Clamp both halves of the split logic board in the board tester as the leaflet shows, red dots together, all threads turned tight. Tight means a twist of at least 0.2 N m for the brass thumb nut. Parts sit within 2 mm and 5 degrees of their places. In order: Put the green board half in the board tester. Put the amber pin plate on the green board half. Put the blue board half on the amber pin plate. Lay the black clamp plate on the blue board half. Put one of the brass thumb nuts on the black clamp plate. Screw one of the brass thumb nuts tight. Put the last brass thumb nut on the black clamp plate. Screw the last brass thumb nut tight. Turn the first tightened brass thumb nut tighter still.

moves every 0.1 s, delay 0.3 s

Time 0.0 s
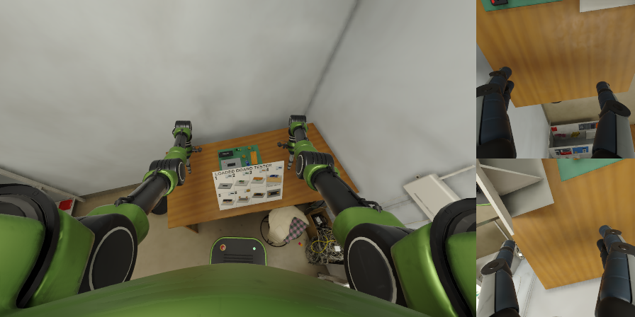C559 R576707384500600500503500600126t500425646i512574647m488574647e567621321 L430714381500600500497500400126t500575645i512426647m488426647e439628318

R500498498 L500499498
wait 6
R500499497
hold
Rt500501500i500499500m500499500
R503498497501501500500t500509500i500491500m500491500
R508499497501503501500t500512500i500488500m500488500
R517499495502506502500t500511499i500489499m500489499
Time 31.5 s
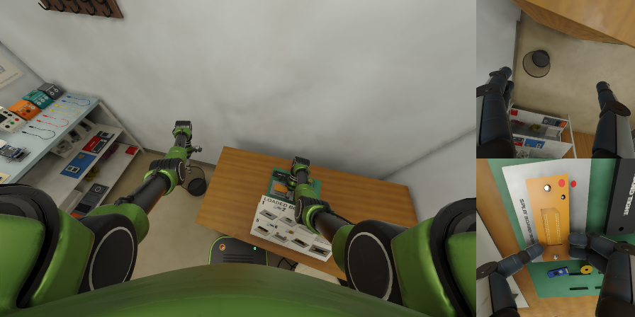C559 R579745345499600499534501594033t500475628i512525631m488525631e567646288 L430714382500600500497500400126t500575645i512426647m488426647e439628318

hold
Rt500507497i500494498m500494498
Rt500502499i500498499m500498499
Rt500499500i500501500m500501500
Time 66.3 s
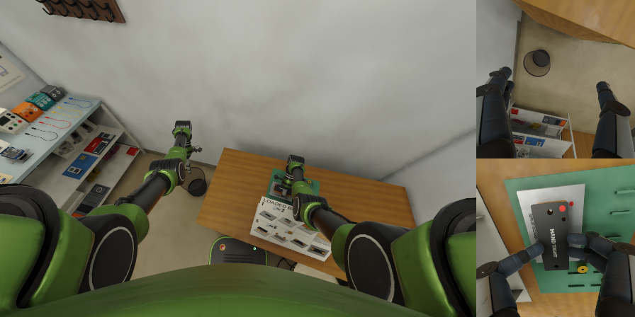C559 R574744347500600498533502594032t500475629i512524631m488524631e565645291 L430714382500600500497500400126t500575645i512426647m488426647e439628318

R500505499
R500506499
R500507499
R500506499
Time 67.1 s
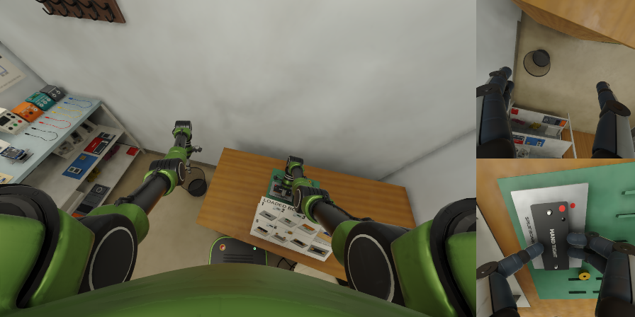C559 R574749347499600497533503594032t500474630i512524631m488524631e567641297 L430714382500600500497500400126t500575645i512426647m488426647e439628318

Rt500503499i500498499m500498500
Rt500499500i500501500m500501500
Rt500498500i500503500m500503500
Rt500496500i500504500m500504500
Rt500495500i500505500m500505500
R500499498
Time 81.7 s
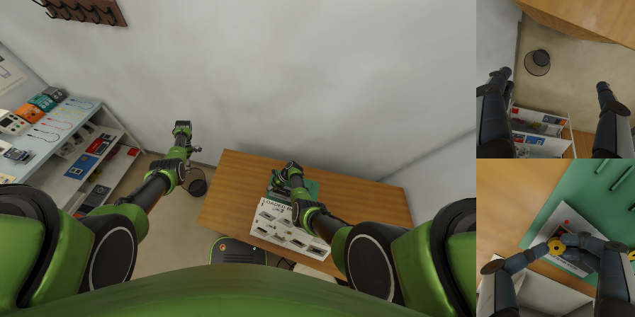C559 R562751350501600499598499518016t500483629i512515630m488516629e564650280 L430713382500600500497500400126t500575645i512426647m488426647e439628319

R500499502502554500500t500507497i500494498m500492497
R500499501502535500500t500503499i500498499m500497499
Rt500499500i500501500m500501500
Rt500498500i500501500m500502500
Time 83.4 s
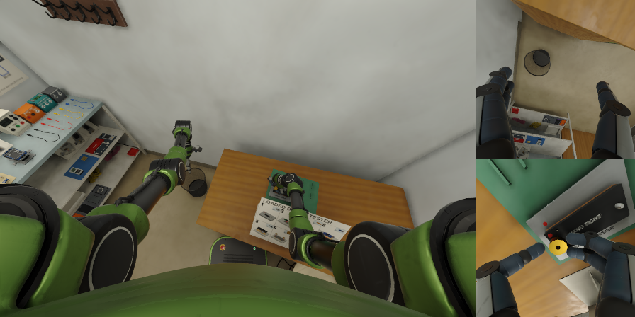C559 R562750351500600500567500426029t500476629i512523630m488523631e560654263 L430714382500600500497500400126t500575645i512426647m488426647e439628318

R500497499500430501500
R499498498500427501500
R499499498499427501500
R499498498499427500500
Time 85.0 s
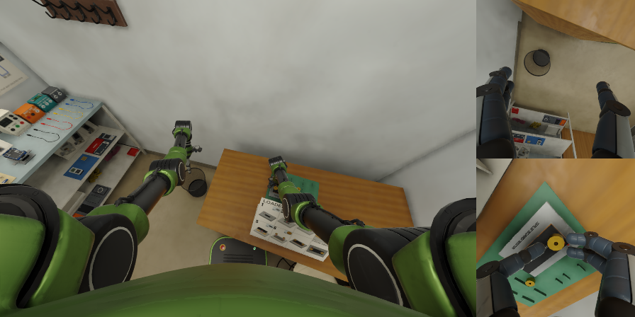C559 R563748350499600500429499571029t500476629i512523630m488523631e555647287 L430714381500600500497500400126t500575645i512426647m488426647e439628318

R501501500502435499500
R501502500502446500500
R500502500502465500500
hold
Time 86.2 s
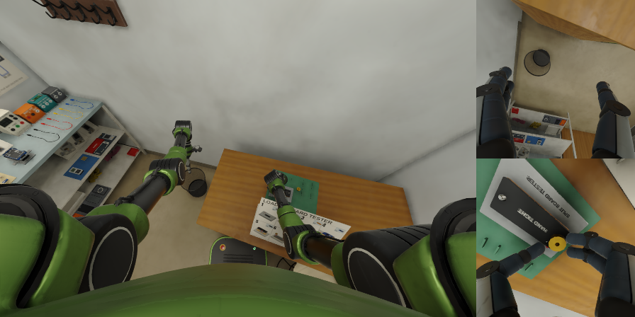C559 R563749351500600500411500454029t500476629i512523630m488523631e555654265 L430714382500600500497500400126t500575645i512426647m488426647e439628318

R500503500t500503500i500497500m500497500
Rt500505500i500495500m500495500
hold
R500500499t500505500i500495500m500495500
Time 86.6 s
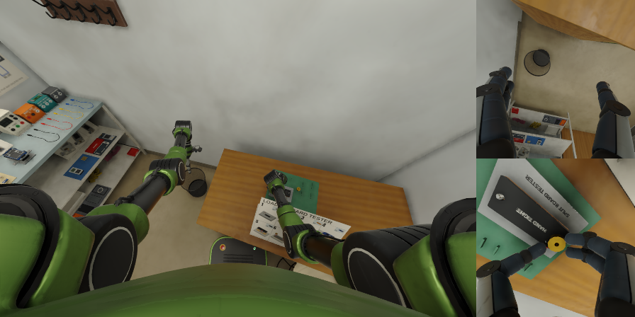C559 R563750351500600500411500454025t500479629i512520630m488521630e555654266 L430714382500600500497500400126t500575645i512426647m488426647e439628318

Rt500499500i500501500m500495500
Rt500503498i500497499m500497499
Rt500508495i500494497m500495497
Rt500512493i500491496m500493495
R501499499500503500500t500507496i500494497m500495497
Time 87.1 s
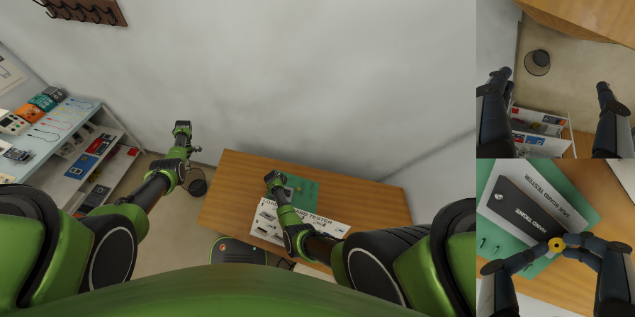C559 R563750351500600500411500454019t500482629i512518631m488516631e555654267 L430714382500600500497500400126t500575645i512426647m488426647e439628319

R501499499500516500500
R501500498500533500500t500503500i500493497m500494497
R501501498500551500500t500504499i500494497m500495497
R501501498500563501500t500505499i500493497m500494497
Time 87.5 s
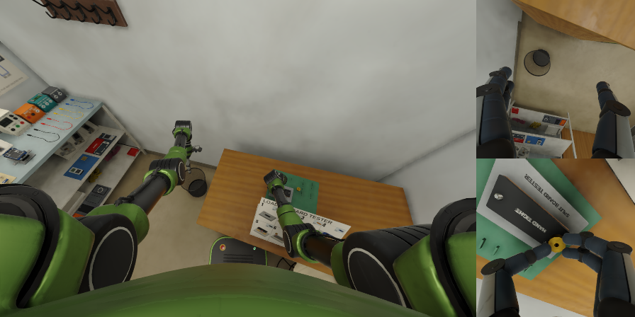C559 R563750351500600500409500459014t500486626i512518631m488516631e555654267 L430714382500600500497500400126t500575645i512426647m488426647e439628319

R500501498500570501500t500506498i500492496
R500501498499573501500m500493496
R499501498499574500500t500507498
R499501498499574501500t500507497i500491496m500492496
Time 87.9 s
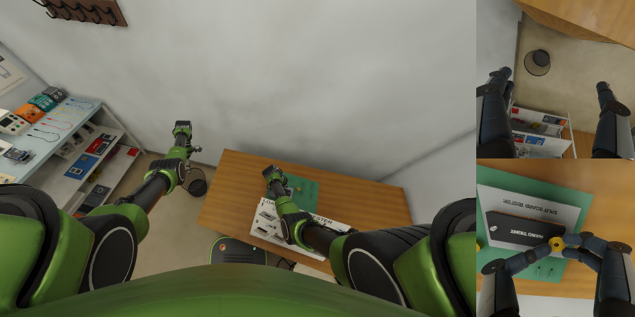C559 R563750351499600501403499524014t500486626i512518631m488515631e554650280 L430714382500600500497500400126t500575645i512426647m488426647e439628319

R498500498499574501500
R498500498499574501500
R498500499499574501500
R498500499500574501500
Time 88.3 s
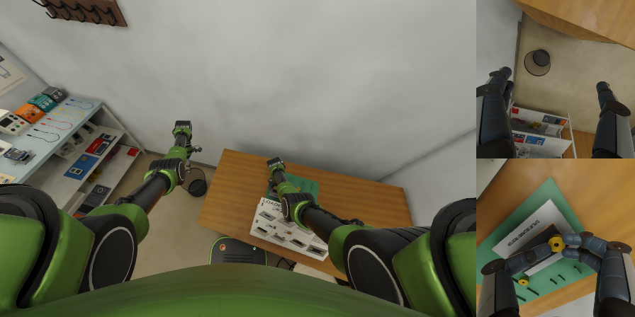C559 R563750351500600501456499590014t500486626i512517631m488515631e556643296 L430714382500600500497500400126t500575645i512426647m488426647e439628319

R497500500500574501500
R497500500501574501500
R497500501501574501500
R498500502501574501500
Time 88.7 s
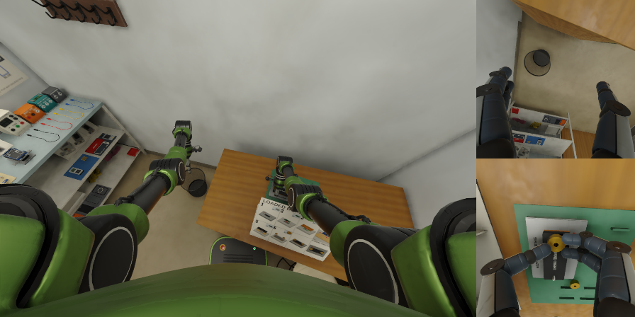C559 R563750350501600500540500592014t500485626i512517631m488515631e562642297 L430714382500600500497500400126t500575645i512426647m488426647e439628318

R498500502501574501500
R498501503501574500500
R499501503501574500500
R499500503501573500500
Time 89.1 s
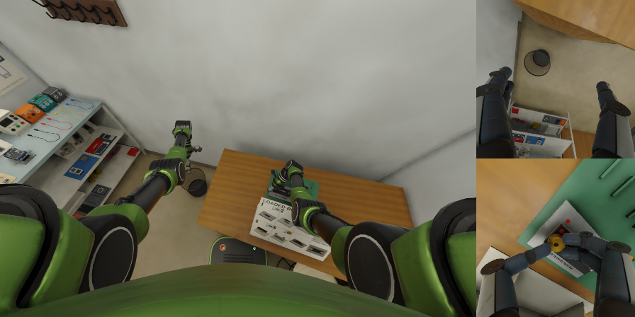C559 R563750350500600500596500529014t500486626i512517631m488515631e564649283 L430713382500600500497500400126t500575645i512426647m488426647e439628319

R500500503501566501500
R500500503501555501500t500505498i500493496m500494496
R501500502501535500500t500502500i500497499m500498499
R501500502501518500500t500499500i500501500m500501500
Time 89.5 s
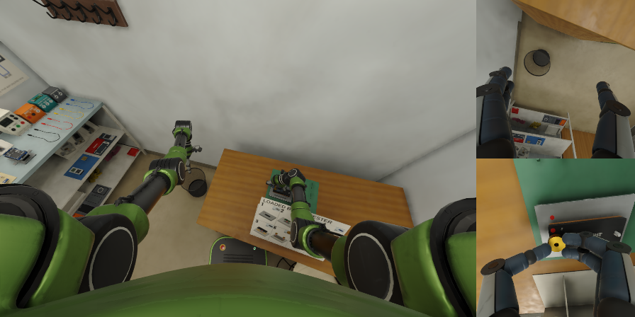C559 R562750351500600499585499447014t500486626i512517631m488515631e561654267 L430713382500600500497500400126t500575645i512426647m488426647e439628319

Rt500497500i500502500m500502500
Rt500496500i500503500m500504500
Rt500495501i500504500m500504500
Rm500504500
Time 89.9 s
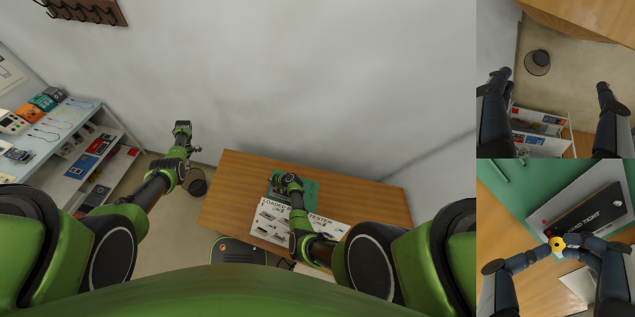C559 R562750351499600499565500424015t500486626i512519631m488517631e560654262 L430714382500600500497500400126t500575645i512426647m488426647e439628319

hold
Rt500498501m500503499
R500497499501499500500t500497502i500500499m500501499
R500496499501495500500t500497502
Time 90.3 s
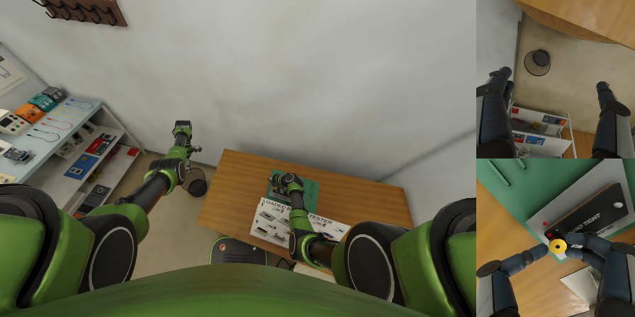C559 R562750351499600500565500424024t500481626i512522631m488521631e559654262 L430714382500600500497500400126t500575645i512426647m488426647e439628318

R500494499500482500500t500497502
R500493498500467499500
R500494499500449499500
R500495499500437500500
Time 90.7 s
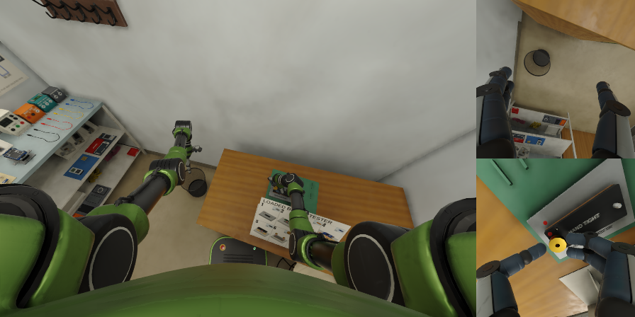C559 R562749351500600500569501428028t500478629i512522631m488522630e560654262 L430714382500600500497500400126t500575645i512426647m488426647e439628319

R500497499500430500500
R500498498499428501500
R500499498499427500500
R500499498499427500500
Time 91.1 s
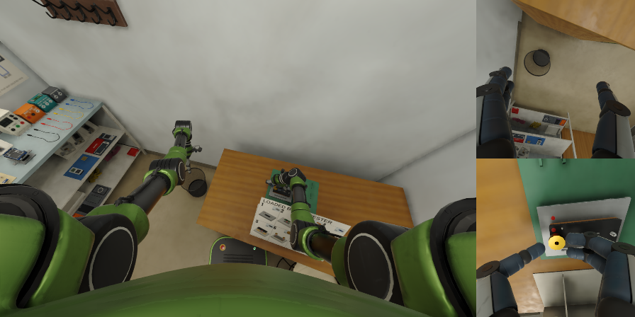C559 R563748351501600501599499487029t500477629i512522631m488522630e562652273 L430714382500600500497500400126t500575645i512426647m488426647e439628319

R500498498499427500500
R500498498499427500500
R501498498499427499500
R501499498499427499500
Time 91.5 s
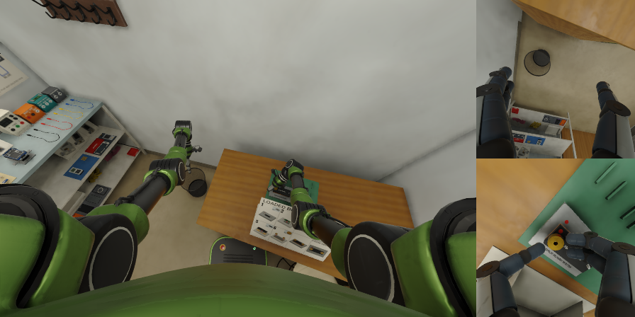C559 R563748350500600502575499567029t500477629i512522631m488522630e564647288 L430714382500600500497500400126t500575645i512426647m488426647e439628318

R501499498499427499500
R501499499499427499500
R501498499500427499500
R500499499501427499500
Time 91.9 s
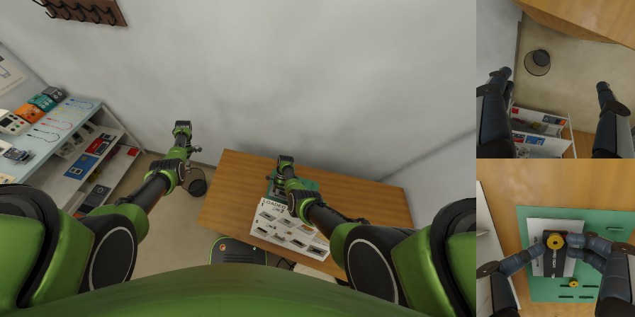C559 R563748350499600501498499600029t500477629i512522631m488522630e560643295 L430714381500600500497500400126t500575645i512426647m488426647e439628318

R500499499501426499500
R500499499501426499500
R501499500501426498500
R501500500502428499500
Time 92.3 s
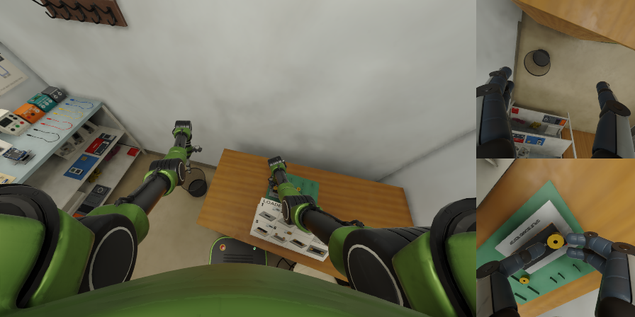C559 R563748350498600500422499563029t500477629i512522631m488522630e555647287 L430714381500600500497500400126t500575645i512426647m488426647e439628318

R500501500502435499500
R500502500502446499500
R500502500502465499500
hold
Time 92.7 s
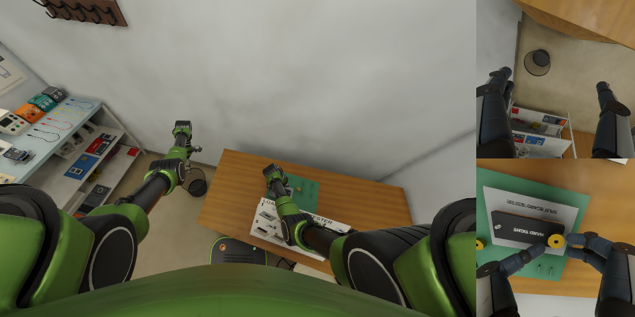C559 R563748351499600499401499484029t500477629i512522631m488522630e555653271 L430714382500600500497500400126t500575645i512426647m488426647e439628318

hold
hold
hold
R500502499500500501500
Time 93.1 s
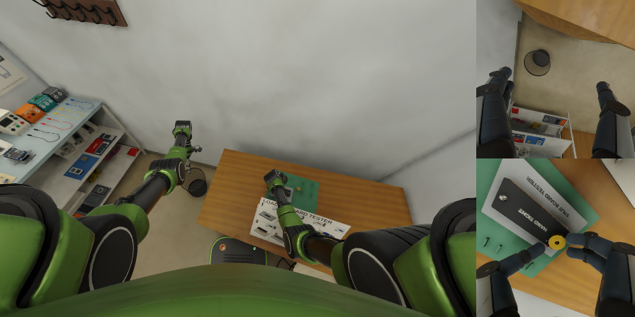C559 R563748351500600500411500454029t500477629i512522631m488522630e555654266 L430714382500600500497500400126t500575645i512426647m488426647e439628319

R499505499
R500506499t500502499i500498499m500498499
R500505499t500503500i500497500m500497500
Rt500504500i500495500m500496500
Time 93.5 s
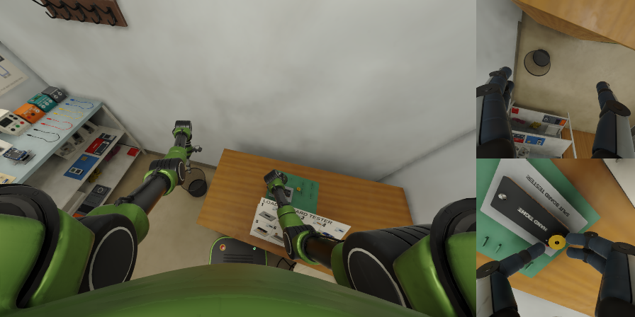C559 R563749351500600500411500454029t500477629i512522631m488522630e555654266 L430714382500600500497500400126t500575645i512426647m488426647e439628318

Rt500504501m500496501
Rt500504500i500495500m500496500
Rt500505500i500500501m500495500
Rt500499500i500501500m500495500
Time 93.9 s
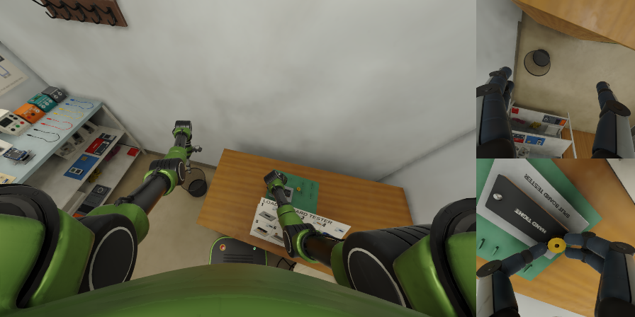C559 R563751351499600500411500455020t500481629i512518630m488518630e555654266 L430714382500600500497500400126t500575645i512426647m488426647e439628318

Rt500502499i500498499m500499500
Rt500506496i500494497m500497498
R500500499500503500500t500509495i500493497m500496497
R500500499500516500500
R500499499500532500500i500493497m500495497
R500499499500551500500
R500499499499563500500t500508496i500492497m500494497
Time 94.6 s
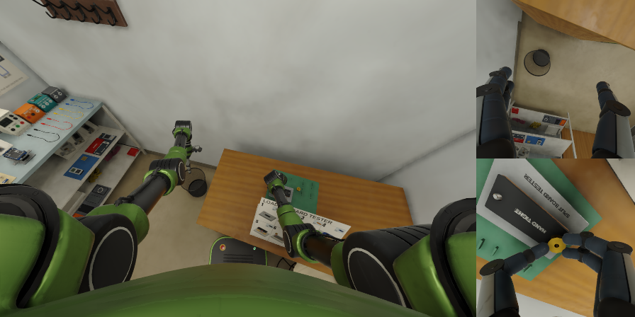C559 R563751351499600500410499456017t500483629i512518630m488516630e555653267 L430714382500600500497500400126t500575645i512426647m488426647e439628318

R500499498499571500500t500510495m500493496
R500499498499573500500i500491496
R499499498499574500500
R499499498499574500500
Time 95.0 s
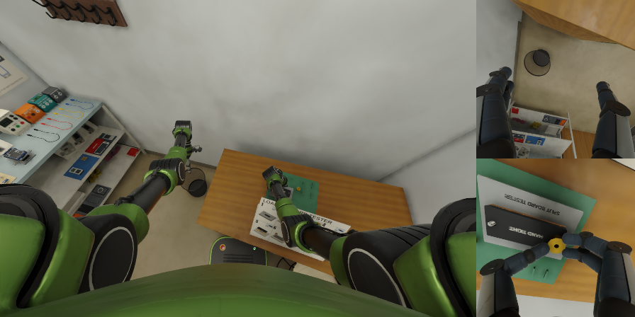C559 R563751351499600501401499513016t500483628i512517630m488516630e554650281 L430714382500600500497500400126t500575645i512426647m488426647e439628319

R499499499498574500500
R499499499498574500500
R498499499499574501500
R498499499499574501500
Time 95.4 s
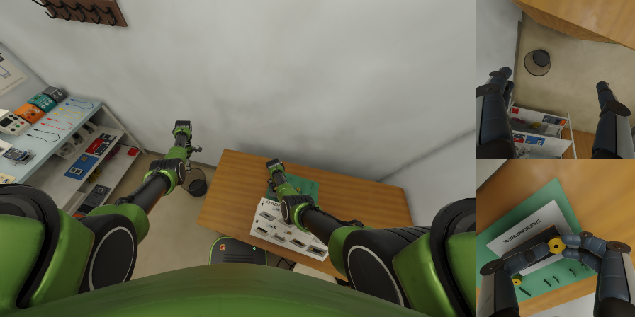C559 R563751350499600501446499584016t500483628i512517630m488516630e556643296 L430714382500600500497500400126t500575645i512426647m488426647e439628318

R498499499500574501500
R498499500499574501500
R498499500500574501500
R498499500500574501500
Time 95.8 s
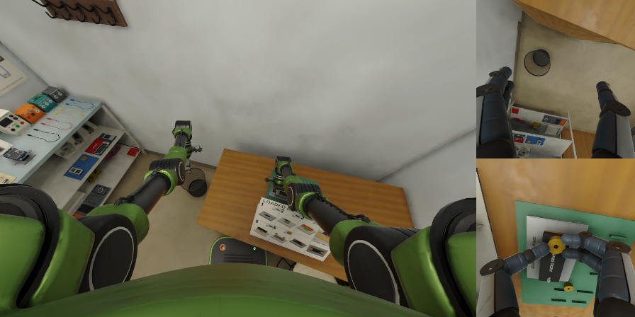C559 R563751350500600500530500595016t500483628i512516630m488516630e562641298 L430714382500600500497500400126t500575645i512426647m488426647e439628318

R499499501500574501500t500509496i500492496m500491495
R499499501500574501500
R499499501500574501500
R499499501501573500500t500506498
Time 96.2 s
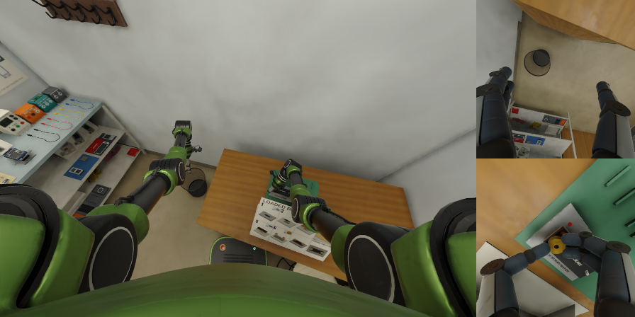C559 R562751350500600500592500539015t500485627i512516631m488517631e564648284 L430714382500600500497500400126t500575645i512426647m488426647e439628318

R500499500501566500500
R500500500501555500500t500504499i500493496m500492495
R499500500501535500500t500501500i500498499m500497499
Rt500499500i500501500m500501500
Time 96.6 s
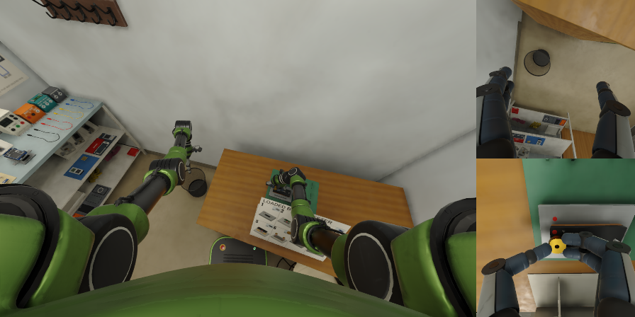C559 R562750351500600499589500455014t500486626i512517631m488517631e561653267 L430714382500600500497500400126t500575645i512426647m488426647e439628319

Rt500498500i500502500m500502500
Rt500496500i500503500m500503500
R500500499t500495501i500504500m500504500
Rt500494502i500505500m500504500
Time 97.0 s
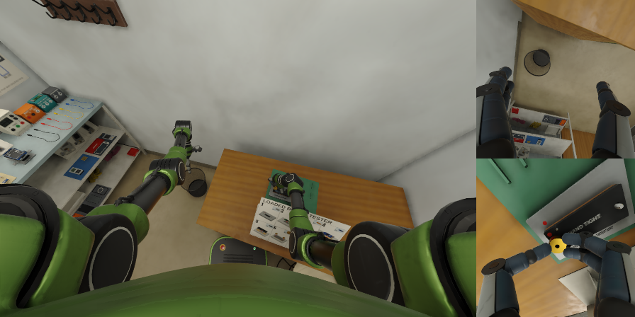C559 R562750351499600500565500424016t500486626i512518631m488518631e560654262 L430714382500600500497500400126t500575645i512426647m488426647e439628319

Rt500495502i500503499m500502499
R500499499500501500500
Rt500498501
R500499499
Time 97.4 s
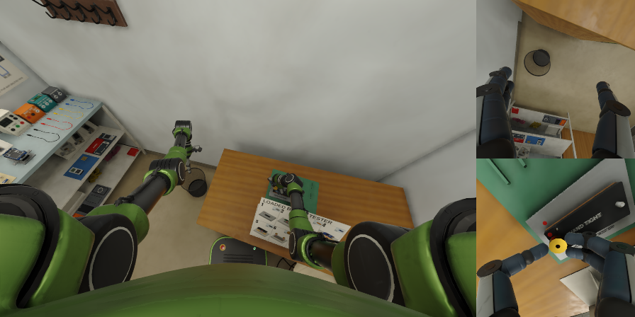C559 R562751351500600500565500424026t500480628i512522631m488522631e560654262 L430714382500600500497500400126t500575645i512426647m488426647e439628318

R500497499500499500500t500499501
R500495499501495500500i500499500
R500493499501482500500
R500493499500467500500
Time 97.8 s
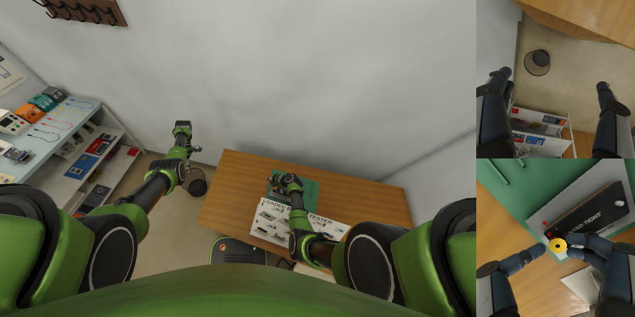C559 R562751351499600500564500423029t500477629i512523630m488522630e560654262 L430714382500600500497500400126t500575645i512426647m488426647e439628318

R501494499500449500500
R501496499500437500500
R500497499500430501500
R500498499500428501500
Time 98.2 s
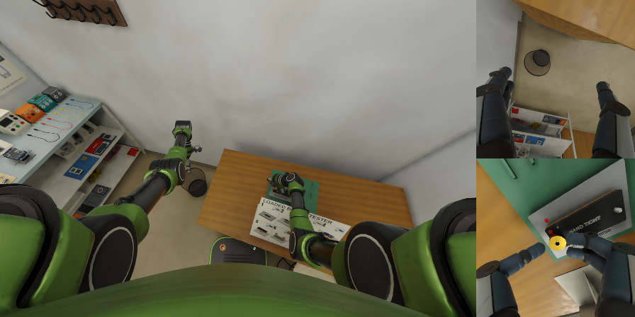C559 R562749351500600500581500441029t500477630i512522630m488522630e561654266 L430714382500600500497500400126t500575645i512426647m488426647e439628319

R500498498499427500500
R500498498499427500500
R500498498499427500500
R500498498499427500500
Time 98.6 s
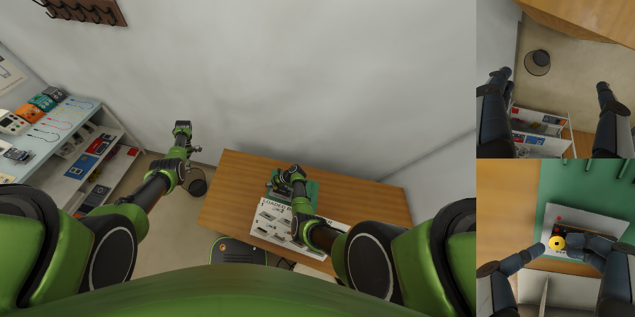C559 R562748350500600501598500518029t500477630i512522630m488522630e564649281 L430714382500600500497500400126t500575645i512426647m488426647e439628318

R501499498499427500500
R501498498500426499500
R501498498500426499500
R501498498500427499500
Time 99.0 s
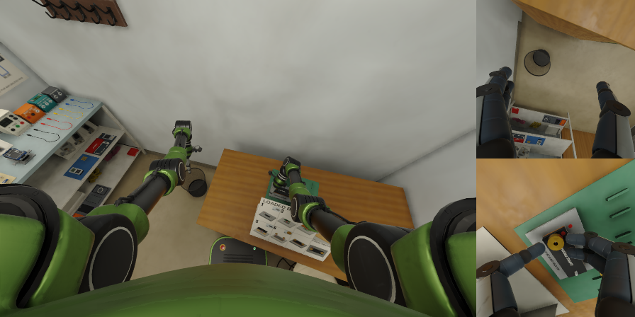C559 R562748350499600501550500587029t500477630i512522630m488522630e562643294 L430714382500600500497500400126t500575645i512426647m488426647e439628318

R501499499500427499500
R500499500501427499500
R500500500501427499500
R500500499501427499500
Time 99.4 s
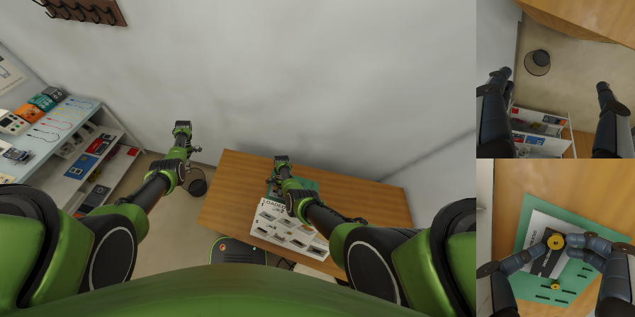C559 R563748350498600500466499594029t500477630i512522630m488522630e557644293 L430714381500600500497500400126t500575645i512426647m488426647e439628318

R501499499501427499500
R501499500502428499500
R500501500502435499500
R500502500502445499500
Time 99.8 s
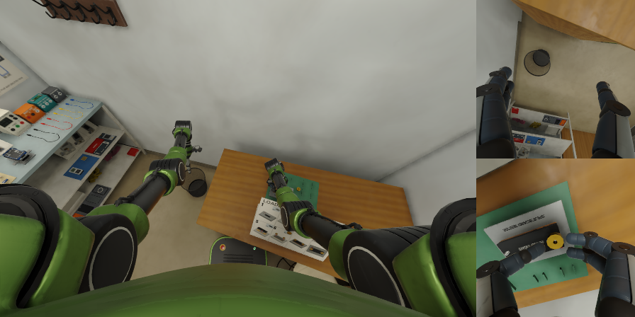C559 R563748350498600499406499535029t500477630i512522630m488522630e554650279 L430714382500600500497500400126t500575645i512426647m488426647e439628318

R500502500502465500500
R500501500502482500500
hold
R500500499
